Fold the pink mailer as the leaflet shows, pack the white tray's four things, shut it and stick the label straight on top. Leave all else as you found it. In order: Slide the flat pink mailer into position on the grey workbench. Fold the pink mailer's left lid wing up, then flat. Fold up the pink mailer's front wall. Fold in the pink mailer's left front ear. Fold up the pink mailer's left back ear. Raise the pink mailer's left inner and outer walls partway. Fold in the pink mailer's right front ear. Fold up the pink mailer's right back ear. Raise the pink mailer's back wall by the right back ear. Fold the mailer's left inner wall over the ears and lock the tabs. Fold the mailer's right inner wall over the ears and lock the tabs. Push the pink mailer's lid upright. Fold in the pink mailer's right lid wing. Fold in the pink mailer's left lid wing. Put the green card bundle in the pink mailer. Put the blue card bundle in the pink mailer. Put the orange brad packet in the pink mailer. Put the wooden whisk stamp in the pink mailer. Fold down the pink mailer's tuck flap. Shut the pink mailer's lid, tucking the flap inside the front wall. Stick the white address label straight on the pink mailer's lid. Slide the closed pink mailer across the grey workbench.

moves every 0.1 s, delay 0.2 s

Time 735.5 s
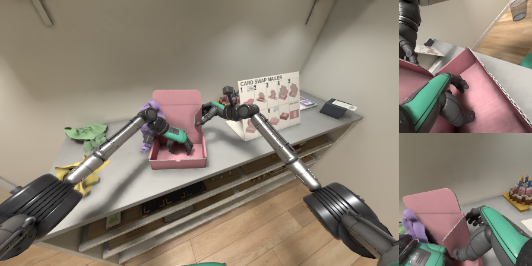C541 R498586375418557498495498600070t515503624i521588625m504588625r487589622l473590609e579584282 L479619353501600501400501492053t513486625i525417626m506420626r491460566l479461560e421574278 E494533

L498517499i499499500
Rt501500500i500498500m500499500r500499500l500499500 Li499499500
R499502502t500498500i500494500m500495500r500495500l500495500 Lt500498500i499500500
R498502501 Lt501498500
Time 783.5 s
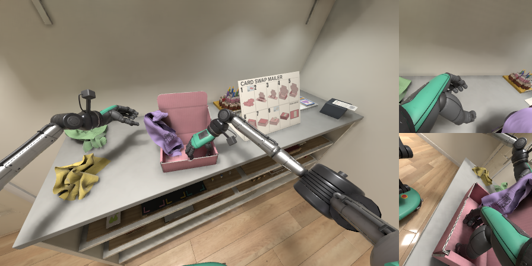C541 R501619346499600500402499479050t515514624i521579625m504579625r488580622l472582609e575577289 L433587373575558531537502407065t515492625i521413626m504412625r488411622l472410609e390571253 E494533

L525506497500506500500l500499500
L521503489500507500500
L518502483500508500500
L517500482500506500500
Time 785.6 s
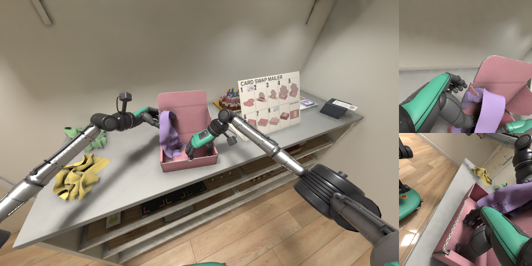C541 R501619346499600500402499479050t515514624i521579626m504579625r488580622l472582609e575577289 L464587369580557519522502402069t515496624i521412626m504412625r488411622l472410609e398576259 E494533

hold
L500501502t501498501m500501500r500501500l500501500
L501501502t499500500i500504500m500505500r500505500l500504500
Lt500501500l500503500
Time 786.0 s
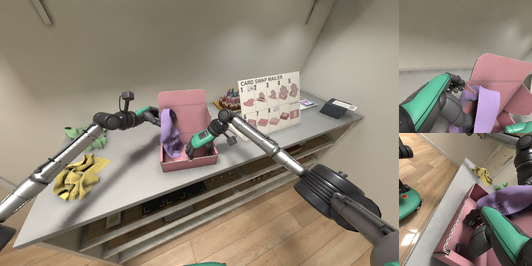C541 R501619346499600500402499479050t515514624i521579625m504579625r488580622l472582609e575577289 L464587370580557519522502403069t516496625i521412626m504412625r488411622l473411609e398576260 E494533

L503502501t500501500i500504500m500505500r500505500l499500499
Ri500502500 L503502501i500504500m500505500r500505500l499498499
Rt500503501 L503502501t501501500i500504500m500505500r500505500l499497498
L503501501i500504500m500505500r500505500l499494498
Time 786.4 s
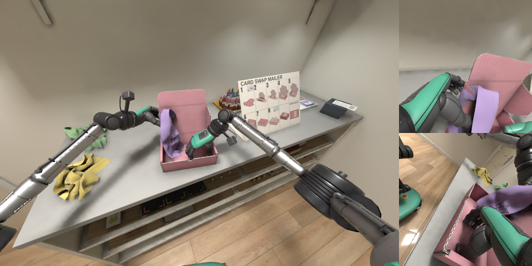C541 R501619346499600500402499479050t515514624i521579625m504579625r488580622l472582609e575577289 L465587369580557519522502403064t514497625i521417626m504419626r488418622l473417611e399576260 E494533

L503502500i500505500m500505500r500505500l499492498
L503502501t501500500i500505500m500505500r500505500
Ri500502501m500499500 L503502501i500506500m500505500r500505500
L503501501i500506500m500506500r500505500
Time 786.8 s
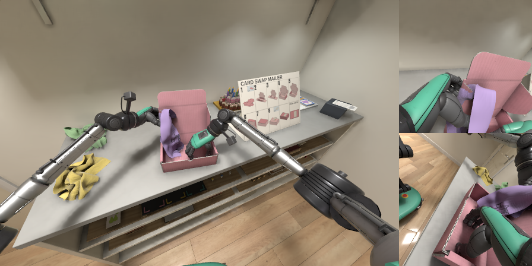C541 R501619346500600501402500479050t515515625i521580625m504580625r488580622l472582609e575577290 L466587369580557519522502403059t514499624i521423626m504425626r488424622l472411609e399577259 E494533

Rt500503500 L503501501i500506500m500506500r500505500e498497501
Ri500502501 L503501501i500506500m500506500r500505500e499497501
L502501501i500507500m500506500r500505500e500499501
Li500507500m500506500r500505500
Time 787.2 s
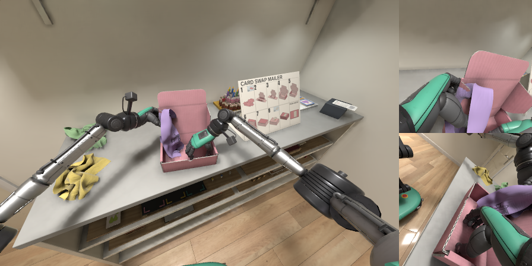C541 R501619346500600500402500479049t515515625i521579626m504579625r488580622l472582609e575577290 L467587368580557519522502403052t514499624i521431626m504433626r488431622l472410609e398576260 E494533

Ri500502500 Li500507500m500506500r500505500
Li500507499m500506499r500505500
Li500507499m500506499r500505500
Rt500503499 Li500506500m500505500r500505500
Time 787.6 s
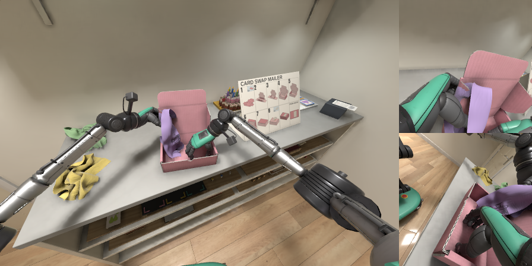C541 R501619346500600500402500479049t515515625i521579626m504579625r488580622l472582609e575577290 L467587368580557519522502403044t514499624i521440626m504440625r488437622l472410609e398576260 E494533

Li500504500m500504500r500505500
Ri500501500 Li500499500m500504500r500505500
Lm500505500r500505500
Lm500505500r500505500
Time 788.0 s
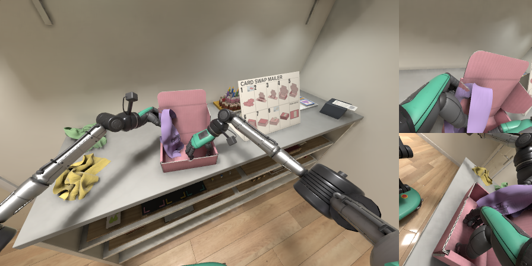C541 R501619346499600500402499479050t515514624i521579625m504579625r488580622l472582609e575577289 L467587368580557519522502403039t514500624i521444626m504446625r488443622l472410609e398576259 E494533

Lt501490501i500505499m500501499r500506500
Rm500501500 Lt501487500i499507498m500501498
Lt501487500i499507498r500503500
Rt500503501i499501501 Lt501488500i499507499m500504499r500502499
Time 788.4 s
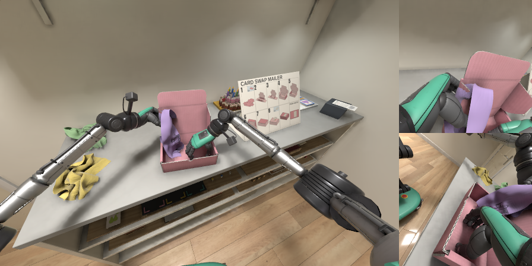C541 R501619346499600500402499479050t515514624i521579625m504579625r488580622l472582609e575577289 L467587368580557519522502403033t514495625i521446625m504447625r488449622l472410609e398576260 E494533

Lt501486499i500510498m500507499r500503499
Lt501485499i500511497m500508499
Lt502483498i499512496m501508498r500503499
Rt501503500i500501500 Lt502482498
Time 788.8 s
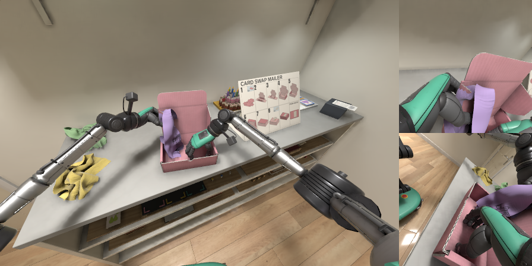C541 R501619346499600500402499479050t515514625i521579626m504579625r488580622l472582609e575577290 L467587368580557520522502403021t514488624i521452625m504452625r488452622l472410609e398576260 E494533

Lt502483497i499509496
Lt501483497m500505497r500501500
Lt501484497i499508496
hold
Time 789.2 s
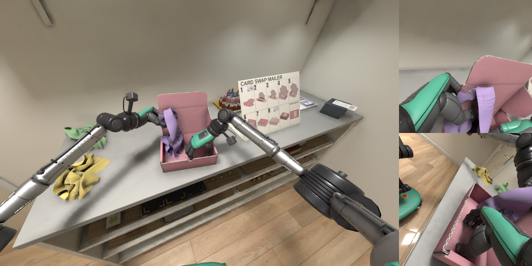C541 R501619346500600500402500479050t515515625i521579625m504579625r488580622l472582609e575577289 L468587368580557520523502403010t515480624i521456623m504455624r488454621l472410609e398576260 E494533

Lt501482496i498509496m501505497r500502499l500501500
Lt502480496m501504498
Lt502478495i498510495r501502499
Lt502477494m501504498l500502500
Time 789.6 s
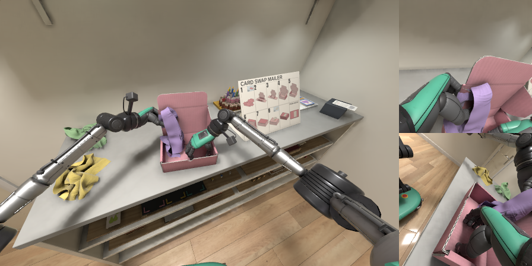C541 R501619346500600500402500479050t515515625i521579625m504579625r488580622l472582609e575577289 L468587368580557519522502403007t515479624i523457623m504456624r487455621l472411609e398576260 E494533

Ri499500501 Lt502477493i497509495
Lt503476493i499512494m501506496l500502501
Lt503475493i499514493l500502500
Li499514493m500507496l501501500
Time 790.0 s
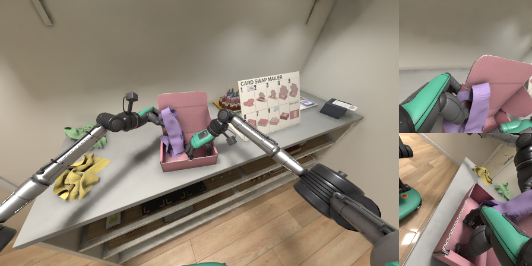C541 R501619346499600500402499479050t515514625i521579626m504579625r488580622l472582609e575577289 L468587368580557519522502403005t515474623i520455624m505454625r488454621l472413609e398576260 E494533

Rt501503499 Lt503475492
Lt503476493l501500500
Ri501500500 Lt502485497i499502499m499497499r499492501l500499500
Ri501501500 Lt501504500i501478503m499478503r498474503
Lt501518501i501465502m499466501r497463502l500496500
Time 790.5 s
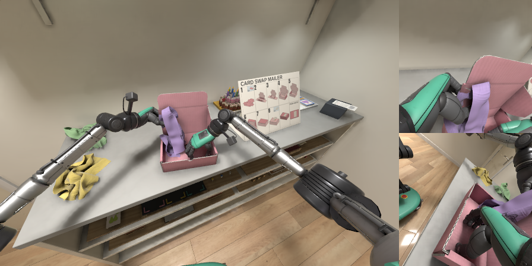C541 R500619346498600500402498479049t515515624i520579626m504579625r488580622l472582609e575577289 L467587368580557519522502403007t514475623i521454624m505453625r488453621l473414609e398576259 E494533

Lt500522501i500468500m500468500r499473500l500499500
Lt500519500i499476498m500483498r501487498l501500500
Rt500503501 Lt500512499i499490498m500490498r501495498
Lm500495499r501494499l500498500
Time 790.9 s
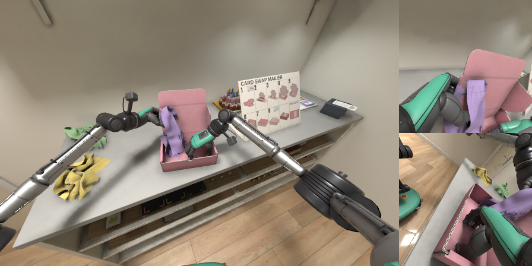C541 R501619346499600500402499479049t516515624i521579625m504579625r488580622l472582609e575577289 L467587368580557519522502403060t515493624i522418627m504418626r486418623l472411609e398576259 E494533

Lt501502500
Lt501499500
L499501502t501497500
L494500501t501496500
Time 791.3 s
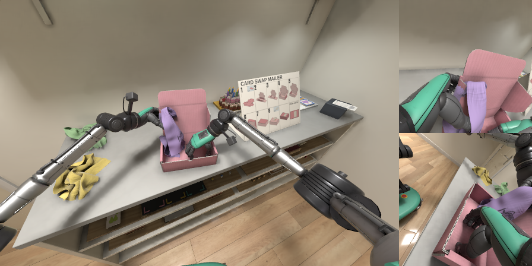C541 R501619346499600500402499479049t516515624i521579625m504579625r488580622l472582609e575577289 L467587368580557519522502403075t515501624i521412625m504412625r487412622l472410609e398576260 E494533

Rt499502500 L488499500t501496500
L483499496t500496501
Rt499501500 L481500493t500496501
L478500493
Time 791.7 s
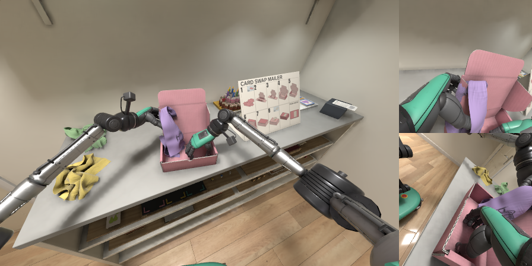C541 R501619346499600500402500479049t516515624i521579625m504579625r488580622l472582609e575577289 L464587368580557520523502403071t516498624i521412625m504412625r487411622l472410609e396575258 E494533

L475501496t499498500
L470500498500500502500
L468500497500501504500
L471496486502502508500
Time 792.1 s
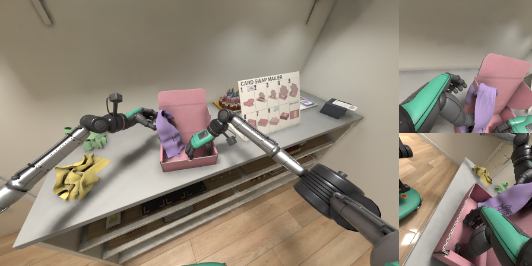C541 R501619346499600500402499479049t515515624i521579625m504579625r488580622l472582609e575577289 L455586365579557520523502403067t515494624i521412625m504412625r487411622l472410609e391573253 E494533

L475492474504503512500
L479490466505504516500
L481490464505505516500
Rt499501500 L482491466505505516500
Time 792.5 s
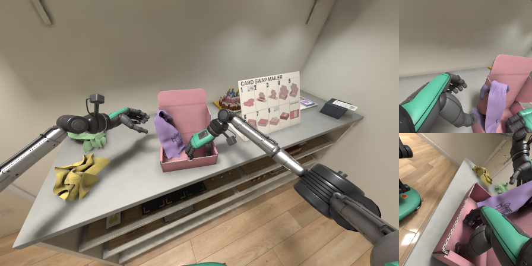C541 R501619346499600500402499479049t516515624i521579625m504579625r488580622l472582609e575577289 L443584357572567520519509402067t515494624i521412625m504412625r487411622l472410609e383567243 E494533

L483491469504504514500
L487493474503503512500
L492496481502503509500
L496499491
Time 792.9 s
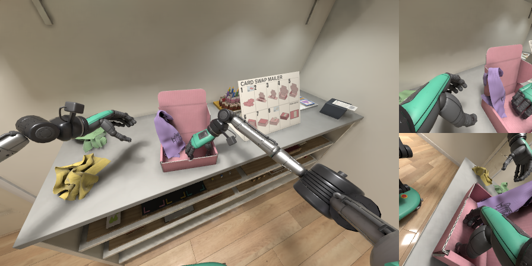C541 R501619346499600500402499479049t515515624i521579625m504579625r488580622l472582609e575577289 L434581343557579522511520403067t515494624i521412625m504412625r487411622l472410609e375554230 E494533

L499500499500501501500
hold
L500501502
R501510499 L499499501t500497500i500504500m500503500r500502500l500503500
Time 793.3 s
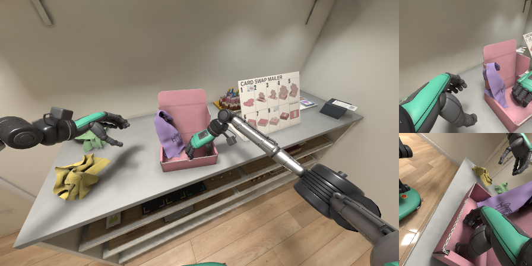C541 R500619346499600500402499479049t515515624i521579625m504579625r488580622l472582609e575577289 L433580339552582523508522403067t515494624i521412625m504412625r487411622l472410609e374551227 E494533

R502501498t499500500 L499492497499500503500t500495500i500506500m500505500r500504500l500506500
R502490497 L500484493497501507500t500495500i500506500m500505500l500505500
R501475496 L501473487496502511500t500495500i500504500m500505500r500504500l500503500
R501462494 L502463481495503514500t500495500i500503500m500501500r500505500
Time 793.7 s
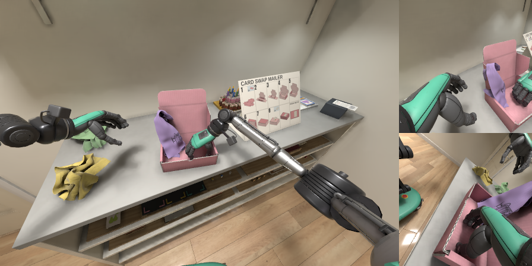C541 R501618344500600500402500479049t515515624i521580626m504579625r488580622l472582609e576576288 L433577337549585521507520402058t515490624i521417625m504416625r487415622l472415609e373549226 E494533

R502458493 L502458478494504517500t501482498i500510500m500504500l500501500
R503459492 L502457478493504518500t500497500i500502500m500501500
R506458489 L501456478493504518500t500504500i500498500
R511458483 L502457478493504517500e507497532
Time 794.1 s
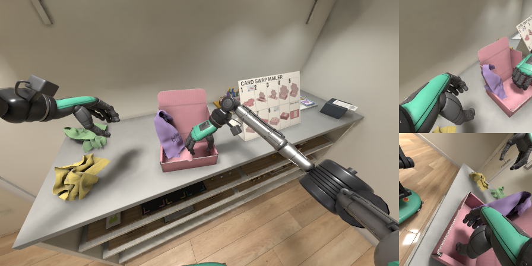C541 R502601342500600501402500479049t515515624i521580626m504579625r488580622l472582609e578572291 L432561329529595512498513401041t516478624i521425625m504420625r487419622l472417609e373546231 E494533

R515456478499502500500 L502460479493503516500
R518455477499504500500 L502465481494503515500
R518461483499510500500 L502474486495503512500
R516468491500516500500e522489494 L502482491497502508500
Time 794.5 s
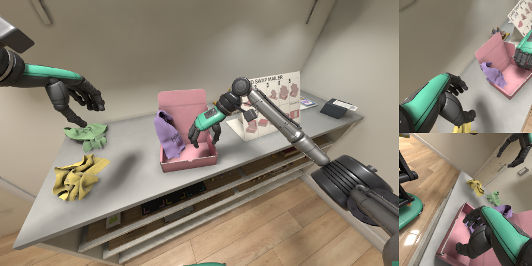C541 R507583334500600500402500482049t515515624i521580626m504579625r488580622l472582609e585568290 L432545320507600503492503400051t515486624i521420625m504419625r487419622l472417609e376545244 E494533

R513475497499520500500 L501491496498501504500
R511479500499520500500
R510480501500520500500
R510480501500520500500
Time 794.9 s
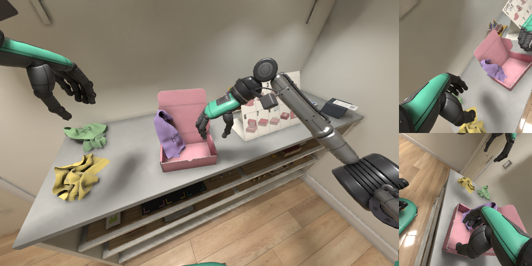C541 R513572332500600500400500508049t515515624i521580626m504579625r488580622l472582609e593564287 L432540317499600500490500400051t515486624i521420625m504419625r487419622l472417609e378543249 E494533

R510481501500520501500
R511481501500520501500
R511481501500520500500
R511481501500520500500
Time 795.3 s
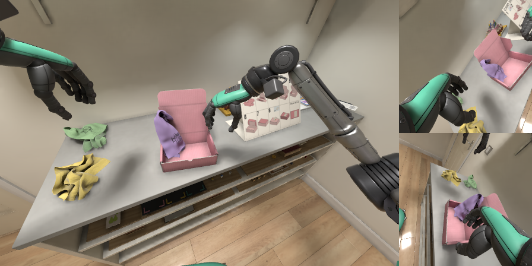C541 R518564333499600500407499536049t515515624i521580626m504579625r488580622l472582609e598561285 L432540317499600500490500401051t515486624i521420625m504419625r487419622l472417609e378543249 E494533

R510481501500520500500
R510480501500520500500
R510480501500520500500
R510481501500520500500
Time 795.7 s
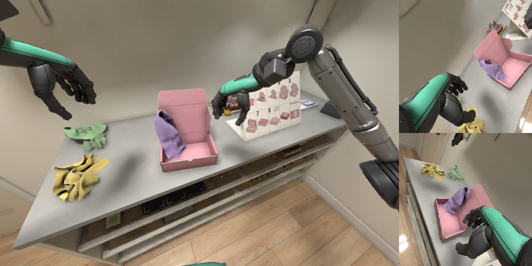C541 R522555333499600500421499561049t515515624i521580626m504579625r488580622l472582609e600557285 L432540317499600500490500401051t515486624i521420625m504419625r487419622l472417609e378543249 E494533

R511481502500520500500
R511480502500520500500
R510481501500520500500
R509481500500520500500e501481504
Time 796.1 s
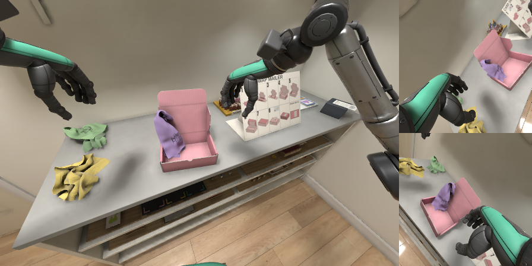C541 R526547334499600500442499582049t515515624i521580626m504579625r488580622l472582609e601552286 L432540317499600500490500401051t515486624i521420625m504419625r487419622l472417609e378543249 E494533

R509482501500519500500e504476502
R509483501500517500500e504477501
R506490500500510500500e502486500
hold
